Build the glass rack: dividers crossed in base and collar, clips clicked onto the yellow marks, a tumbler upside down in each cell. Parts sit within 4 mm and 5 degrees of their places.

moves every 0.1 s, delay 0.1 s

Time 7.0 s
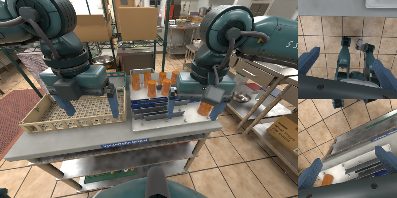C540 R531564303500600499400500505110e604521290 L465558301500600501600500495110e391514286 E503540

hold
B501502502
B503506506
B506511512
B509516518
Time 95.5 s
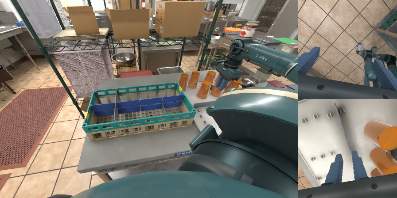C542 R598596375499600500486500599020e612540301 L362567226499600501577500564110e387535157 E460542

R516532504501496499500e498501503
R510532502e498503505
R504525502500500500500
R500515501
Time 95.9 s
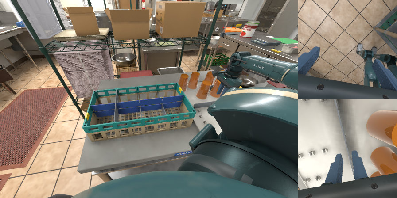C542 R604610376500600500481500598020e612542302 L362568226499600501577500564110e387535157 E460542

hold
hold
hold
R501500500
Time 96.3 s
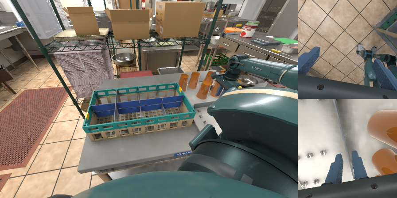C542 R604612376500600500481500598020e611542303 L362568226500600501577500564110e387535157 E460542

R501504500
R501511499
R500517499
R500520499501500500500
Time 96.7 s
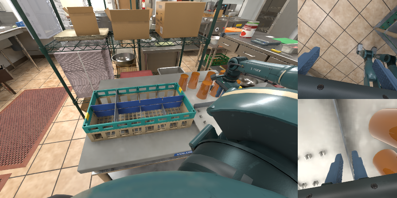C542 R605615376500600500481500598020e611542304 L362568226500600501577500564110e387535157 E460542

R500520499
R500518500
R500513500
hold
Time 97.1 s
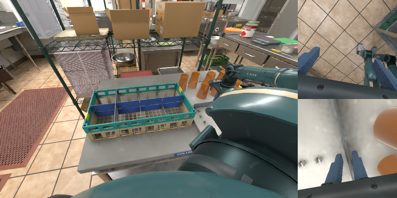C542 R605623376500600500481500598020e610542305 L362568226499600501577500564110e387535157 E460542

R500501500
R500500500500500500480
R500500500
hold
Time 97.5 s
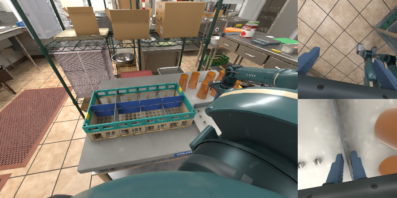C542 R605624376500600500481500598013e610542306 L362568226500600501577500564110e387535157 E460542

hold
hold
hold
R500492500
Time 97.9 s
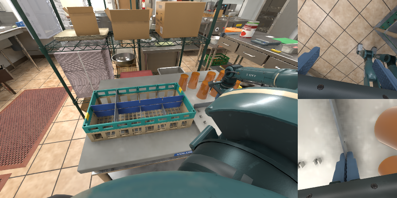C542 R605624376500600500481500598002e610542306 L362568226499600501577500564110e387535157 E460542

R500484500
R500473500
R499464499e505500490
R495455498e505501490
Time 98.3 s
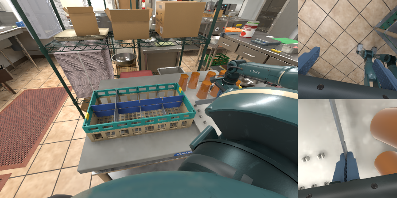C542 R605615376500600501481499598002e611541304 L362568226499600501577500564110e387535157 E460542

R490452497e504500492
R486459497499501500500
R483471496499503500500
R480479496500507500500
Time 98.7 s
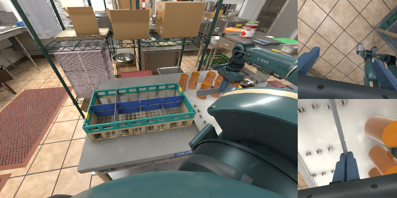C542 R600597375500600500482500598002e613541300 L362568226499600501577500564110e387535157 E460542

R478484495500512500500
R472486494500516500500
R465489493500517501500
R460493491500518501500
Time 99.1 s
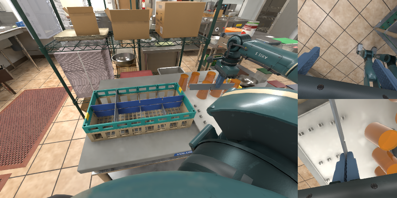C542 R589590372501600501501499600002e612540301 L362568226499600501577500564110e386535157 E460542

R456497490500519500500e497502509
R454499490499519500500e495502512
R454499490499518501500e494500514
R453499489500519501500e491499516
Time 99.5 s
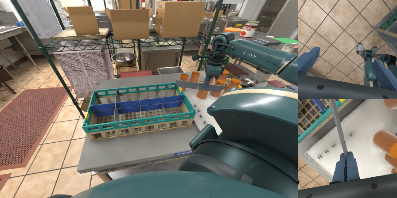C542 R570588368501600500529500596002e611540304 L362567226500600501577500564110e387535157 E460542

R454499490500519501500e490500518
R453499490500519501500e487500521
R454499490500519500500
R453499489500519500500
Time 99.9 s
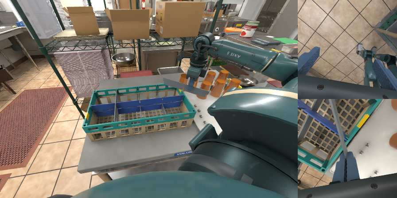C542 R550588363501600500554499584002e606540312 L362567226499600501577500564110e387535157 E460542

R454499489500519501500
R453499490500519501500
R453499490499519500500
R454499489499519500500
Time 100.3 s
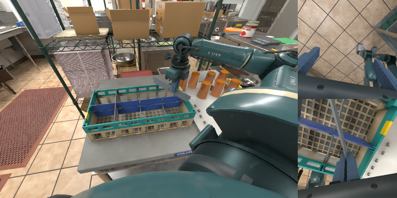C542 R529587358501600500575499566002e597540323 L362567226499600501577500564110e386535157 E460542

R453499489500518501500e469498524
R451499489500517501500e465496524
R450500489500516500500e460496524
R452503489500516500500e461498521
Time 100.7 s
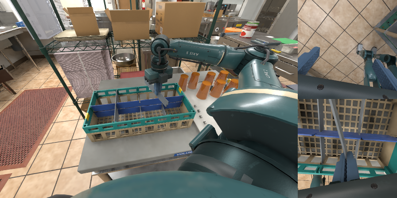C542 R508588353501600500590499543002e583540335 L362568226499600501577500564110e386536157 E460542

R457504490500517500500
R470505493500515501500
R482506496500512501500
R491507498500507500500
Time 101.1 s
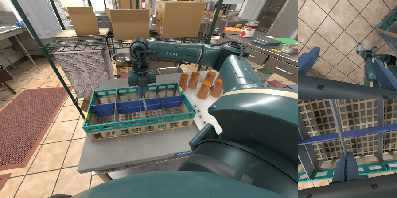C542 R493589350501600500598499522002e567539342 L362568226500600501577500564110e387535157 E460542

R495508499500503500500
hold
R499502500
R500500500
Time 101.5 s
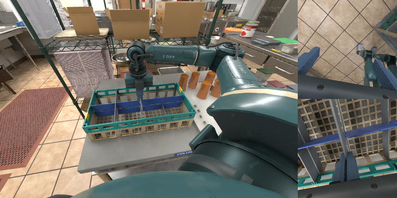C542 R491592349501600499598499517002e565540343 L362568226499600501577500564110e387535157 E460542

hold
hold
hold
R500504499
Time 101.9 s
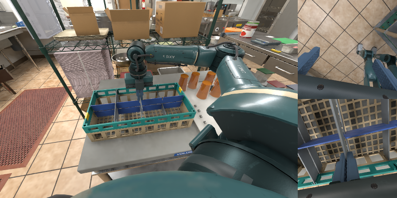C542 R491592349501600499598499517002e565540343 L362568226500600501577500564110e387535157 E460542

R499509498500501500500
R499512499
R500512499499500500500
R500512500
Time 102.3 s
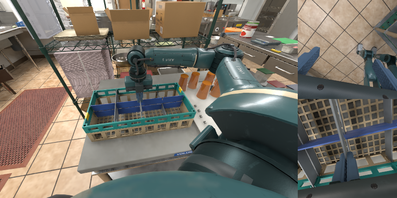C542 R490596349501600499599499517002e565541343 L362568226500600501577500564110e387535157 E460542

R500511500
R500506500
hold
R500500500
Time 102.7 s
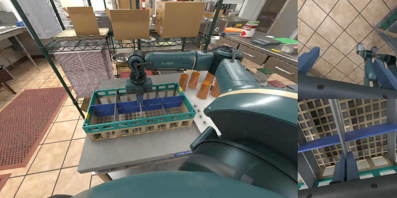C542 R490599349501600499599499517002e565542343 L362568226500600501577500564110e387535157 E460542

hold
hold
R500503500
R500507500
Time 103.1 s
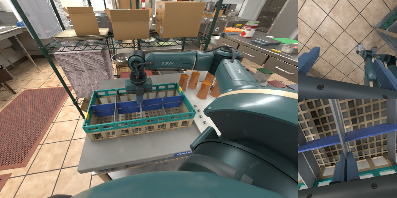C542 R490599349501600499599499517002e565542343 L362568226500600501577500564110e387535157 E460542

R500510500
R500512500
R500512500
R500510500501499500500
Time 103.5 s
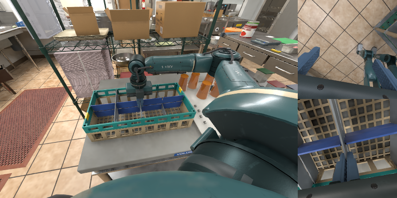C542 R490604349501600498599499517002e564544343 L362568226500600501577500564110e387535157 E460542

R500506500
hold
R501503500499500500500
hold
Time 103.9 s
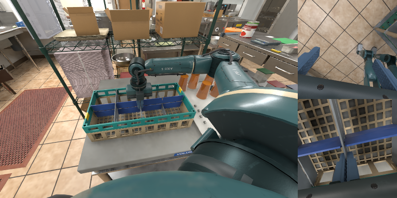C542 R490606349501600499598499517002e564545343 L362568226499600501577500564110e387535157 E460542

R501503500500500500513
hold
R500502500
hold
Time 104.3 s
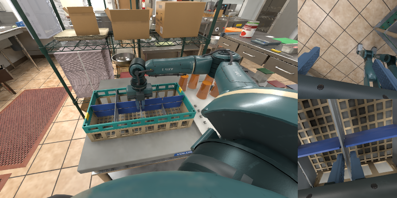C542 R491606348501600499598500517015e565545343 L362568226500600501577500564110e387535157 E460542

R500498500
R500493500
R500486500
R500477500
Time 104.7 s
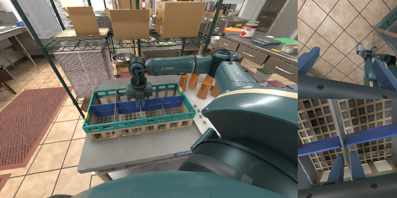C542 R491604349501600499598500517015e565545343 L362568226500600501577500564110e387535157 E460542

R500472499
R500475499
R500482500
R500491500
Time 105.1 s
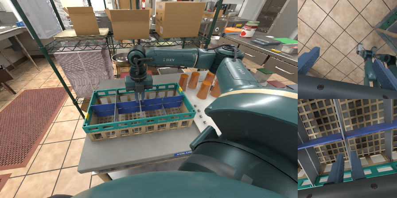C542 R491594348500600500598500517015e565541343 L362568226499600501577500564110e387535157 E460542

hold
R500500500
hold
hold
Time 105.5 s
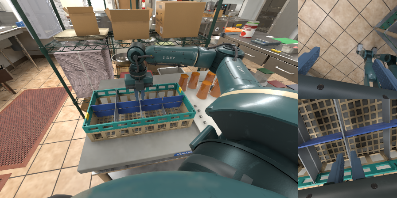C542 R491592348501600499598500517015e565541343 L362568226499600501577500564110e387535157 E460542

B499498500
B496495501
B493491503
B491487504
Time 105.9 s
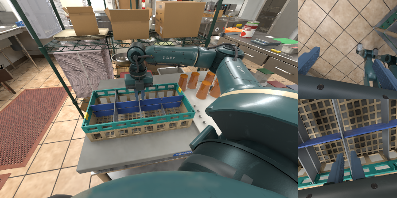C542 R491592348501600499598499517015e565541343 L362568226500600501577500564110e386535157 E460542

B489483505
B486480506
B484477507
B482474508
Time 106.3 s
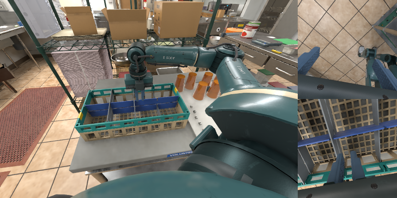C542 R491592348501600499598499517015e564541342 L362568226500600501577500564110e385535157 E460542

B480472508
B478469509
B477467510
B476465511
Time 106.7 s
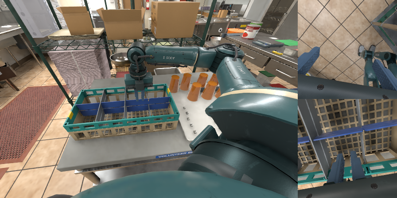C542 R491592348501600499598499517015e563541342 L362568226500600501577500564110e384535157 E460542

B475464511
B475463511
B474462511
B473461512
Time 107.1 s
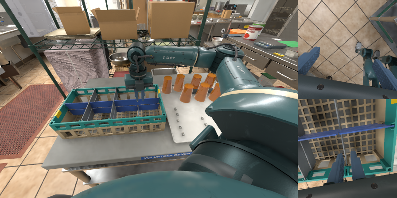C542 R491592349501600500598499517015e563541342 L362568226500600501577500564110e384535157 E460542

B473461512
B474462511
B474462511
B475463511
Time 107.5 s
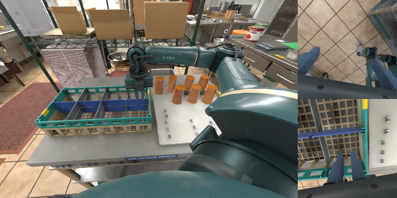C542 R491592348501600499598499517015e563541342 L362568226500600501577500564110e384535157 E460542

B476465510
B477467510
B478469510
B480471509
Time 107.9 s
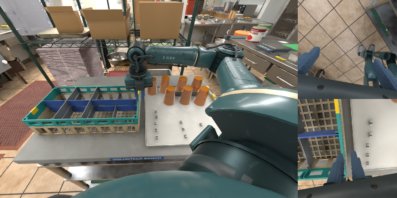C542 R491592348501600499598500517015e563541342 L362568226499600501577500564110e384535157 E460542

B482474507
B484476507
B486479506
B488483505
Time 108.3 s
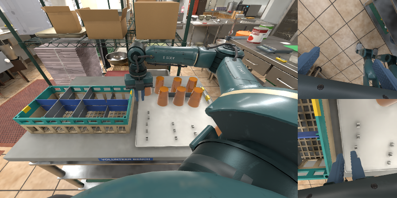C542 R491592348501600499598500517015e564541342 L362568226499600501577500564110e385535157 E460542

B490487504
B493491503
B496494502
hold
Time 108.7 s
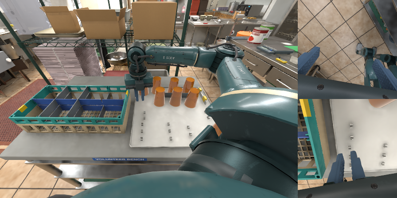C542 R490592348500600500598500517015e564541343 L362568226499600501577500564110e386535157 E460542

hold
hold
hold
hold
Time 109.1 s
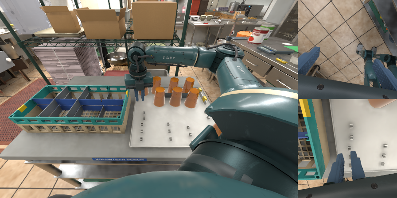C542 R491592348501600499598500517015e565541343 L362568226500600501577500564110e387535157 E460542

E502500
E518500
E545500
E571500
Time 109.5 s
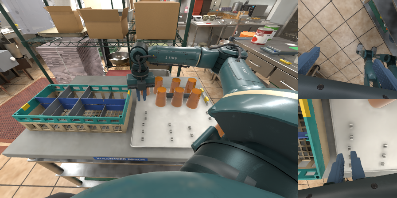C542 R495592349501600499599500514015e569541340 L362568231500600501579500561110e384535161 E462542

E581500
E567500
hold
hold
